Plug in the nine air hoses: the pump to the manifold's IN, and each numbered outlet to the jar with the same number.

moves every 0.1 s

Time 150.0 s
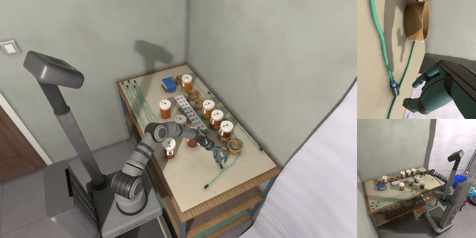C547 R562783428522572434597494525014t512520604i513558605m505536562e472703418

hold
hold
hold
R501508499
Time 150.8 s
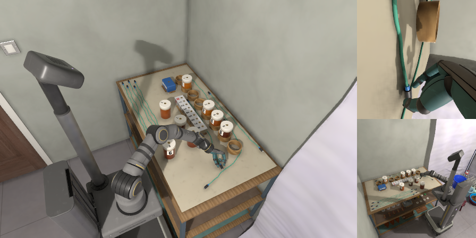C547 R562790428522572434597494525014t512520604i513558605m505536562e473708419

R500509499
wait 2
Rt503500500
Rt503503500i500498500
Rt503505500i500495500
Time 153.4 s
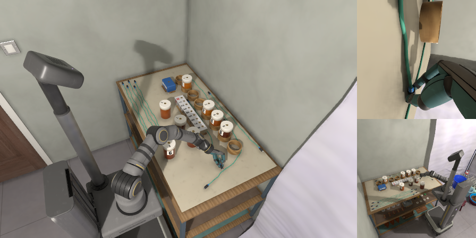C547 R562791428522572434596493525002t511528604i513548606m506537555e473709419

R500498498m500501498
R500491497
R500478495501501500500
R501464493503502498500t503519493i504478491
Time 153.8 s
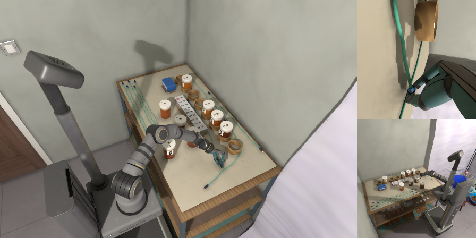C547 R562787427522572434597493525002t511528604i513548606m506538553e473707419

R503452486505504495500t503512496i503485494m500500499
R504446479508506491500
R506447470511508488500
R506453466513509485500t503515495i501484494
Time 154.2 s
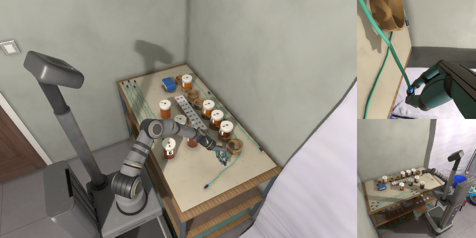C547 R564770420526576440597481517003t511527604i515547606m506538552e468694417

R506459463513509484500t503514496i501486495
R505462463512509483500t503516495i502483494
R505461462511508482500t504519494i504480492
R505458463511507482500t503516495i501483493
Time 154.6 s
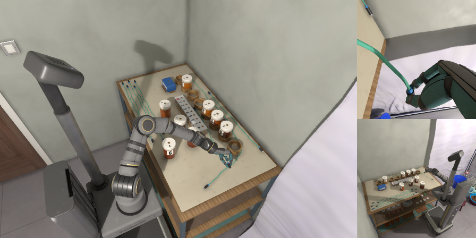C547 R566756408536578449591460503003t510527604i515547606m506538552e460688417

R505452466510506484500t505518493i500481491
R505445470510504486500t506522492i503479490
R505439475509502488500t506520493i503482492e483479489
R505437478509501489500t506522492i504480491e484476485
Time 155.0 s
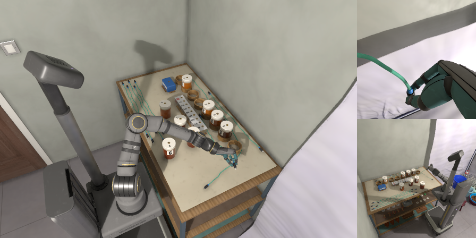C547 R568737398547577457583445493003t510527605i515546606m506538552e452684416

R504436480508500490500t506525490i503478489e486475482
R504437481508500490500t506527489i504475488
R503436481507499490500t507528488i505474487
R502436481507499490500
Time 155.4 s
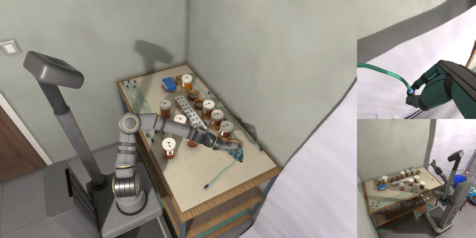C547 R569715392556575465577437488003t510527604i514547606m506538552e447676409

R501436481506499490500i505474486
R501436482506499490500
R501436482506499490500
R500436483506498490500t507524490i504477489
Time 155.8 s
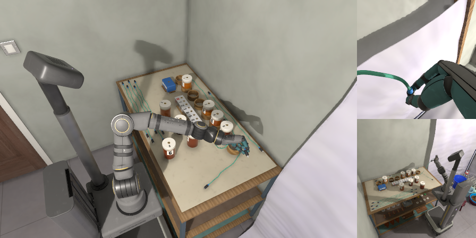C547 R570692386565570471569430484003t510527605i514546606m506538552e443669402

R500437486507497490500t507517495i503485494e492482474
R502443493507495492500t506514496i502488495
R509469511509492497500t506517494i501485493
R517500529510489503500t506515495i499486494
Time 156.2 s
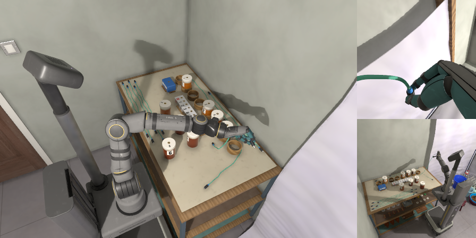C547 R571676386572568483565426481003t511527605i514547606m506538552e441663392

R521524544511487507500t506514496i501486495
R520533549512486509500t505517495i503484494
R517536550512486510500t504519493i501480492
R514538551512486511500t504522492i501478490
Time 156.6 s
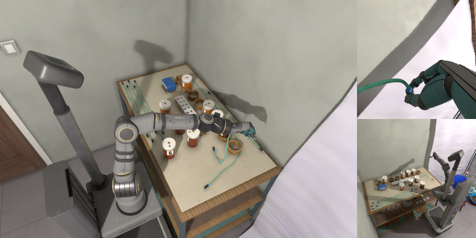C547 R577687404565576503575436483003t512528605i517547607m506538552e449661388

R512539551511487512500t505524490i500475487
R510539552512487512500t506526489i504474487
R508539552512487512500t506527488i505473486
R507539552512487512500
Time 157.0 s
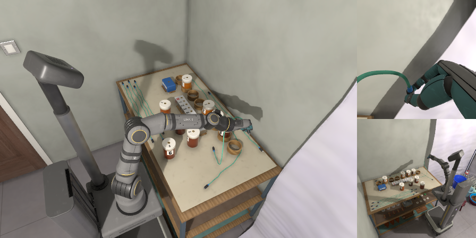C547 R580700422552582522585449487003t513527605i513547606m506538552e459663387

R505540552512488512500t505527488
R504540552512489512500
R502541552512489512500
R501541552512489513500
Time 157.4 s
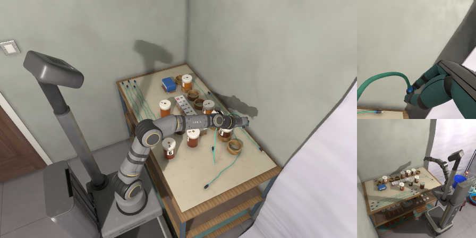C547 R581714441536584540593463493003t513527605i514547606m506538552e470667388

R499542552513489513500
R498542552513490513500
R497543552512491514500
R496543551512491514500t503527488
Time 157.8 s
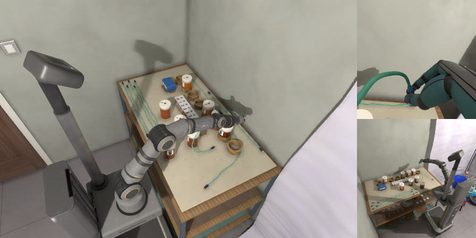C547 R579727460518582554598479500003t513527605i514547606m506538552e482675388

R495543551512491514500
R494542549512492514500
R494539544510493513500
R495534537509495511500
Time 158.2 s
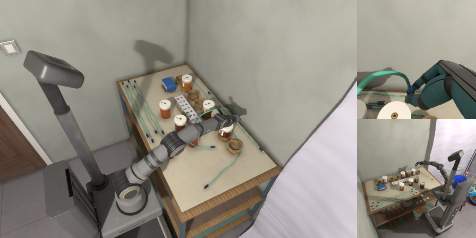C547 R577741477500576565600494507003t512527605i514547606m506538552e493689391

R496527527507496508500
R496520519505497506500
R498511510t504524490i505476488
Rt503516494i503483493
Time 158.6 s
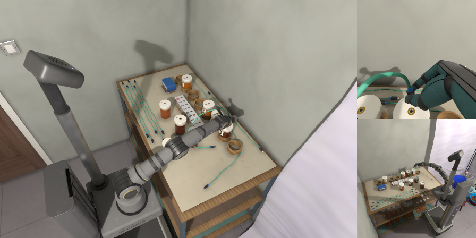C547 R576747483493572569599500510003t512527605i513547606m506538552e497699394

R500501501501500501500t502513496i502486495
Rt502514496
hold
hold
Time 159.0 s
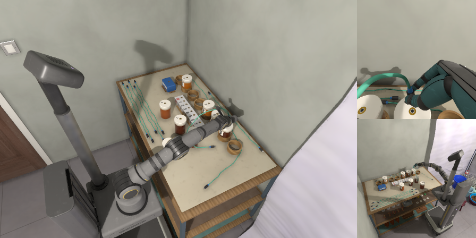C547 R575747484492572569599501510004t511526605i513547606m506538552e497700394

hold
hold
hold
hold
hold
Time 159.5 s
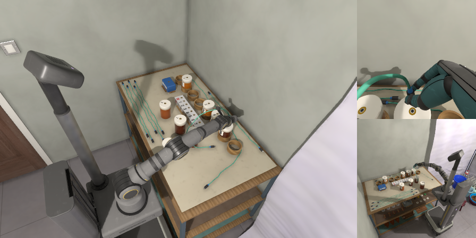C547 R575747484492572569599501510004t511527605i513547606m506538552e497700394

hold
hold
hold
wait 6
R500502499501501501500
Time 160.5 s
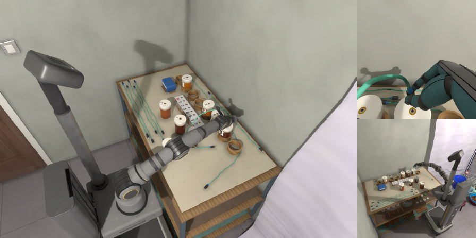C547 R575747484492572569599501510004t511527605i513547606m506538552e497700394

R500505499502503502500
R501509498504505504500
R501512498505506505500
R501513498505505505500
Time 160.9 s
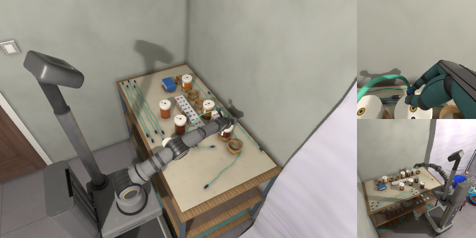C547 R576751483493568573600505505004t511527605i513547606m506538552e497700394

R501513498504504504500
R500512499502503502500
R500510499501502501500
R500508499
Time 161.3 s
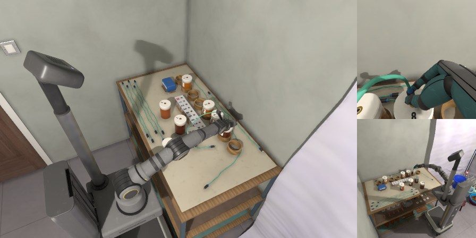C547 R576755483494566575600507502004t511527605i513547606m506538552e497702395

R501506499
R500505499
R500504499
R500503499
